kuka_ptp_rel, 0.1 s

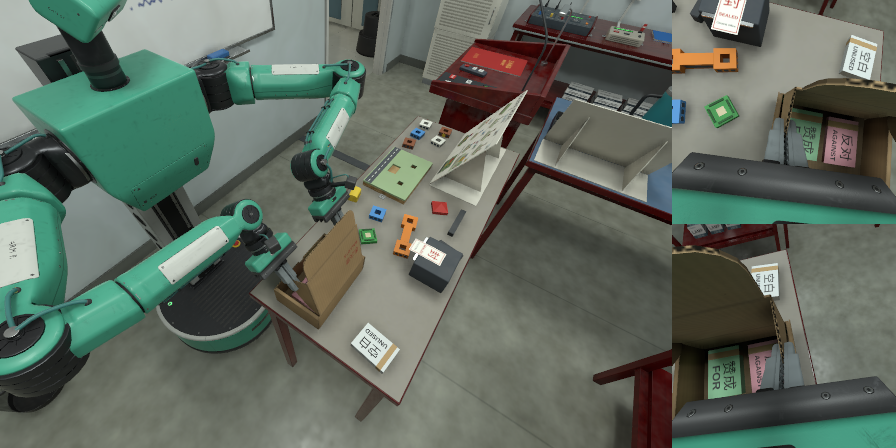R joints 90 25 -100 116 -135 85 98, 590 -40 158, 65 -2 -76, -3 -100 -1, 2. L joints 91 44 -97 119 55 -78 81, 599 167 163, 53 1 -85, 2 -100 0, 2. Torso joints 615. Base. Camera 847 -276 826, -33 53 -78, 83 56 3

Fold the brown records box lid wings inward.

R: PTP_REL {A1 -1.10, A2 -0.58, A3 -1.71, A4 1.48, A5 -5.32, A6 1.85, A7 3.24}
R: GRIP(3.6)
L: PTP_REL {A1 -1.38, A2 0.30, A3 -0.94, A4 2.23, A5 -5.97, A6 -0.61, A7 3.55}
L: GRIP(3.6)
